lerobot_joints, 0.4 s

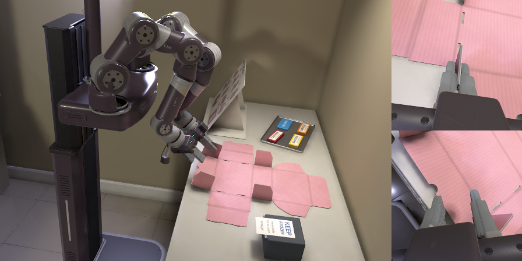R joints -30 36 63 104 -3 -65 -37, 333 -18 889, 55 38 -74, 82 -43 39, 39. L joints -15 58 52 101 10 -80 7, 384 141 851, 76 -3 -65, -3 -100 0, 7. Torso joints 827. Base. Camera 443 -1275 1667, -9 88 -46, 99 14 8
{"right_j1.pos": -30.3, "right_j2.pos": 36.3, "right_j3.pos": 62.9, "right_j4.pos": 103.7, "right_j5.pos": -2.9, "right_j6.pos": -64.7, "right_j7.pos": -37.3, "right_grip.pos": 41, "left_j1.pos": -15.1, "left_j2.pos": 58.3, "left_j3.pos": 51.9, "left_j4.pos": 101.3, "left_j5.pos": 9.9, "left_j6.pos": -80.2, "left_j7.pos": 7.1, "left_grip.pos": 7, "t1.pos": 826.7, "forward.pos": 0.0, "left.pos": 0.0, "turn_left.pos": 0.0}

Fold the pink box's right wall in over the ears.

{"right_j1.pos": -31.8, "right_j2.pos": 37.9, "right_j3.pos": 64.3, "right_j4.pos": 101.5, "right_j5.pos": -3.3, "right_j6.pos": -66.9, "right_j7.pos": -58.3, "right_grip.pos": 41, "left_j1.pos": -11.0, "left_j2.pos": 49.9, "left_j3.pos": 40.3, "left_j4.pos": 107.1, "left_j5.pos": 6.4, "left_j6.pos": -47.2, "left_j7.pos": 3.3, "left_grip.pos": 0, "t1.pos": 826.4, "forward.pos": 0.1, "left.pos": 0.1, "turn_left.pos": 0.0}
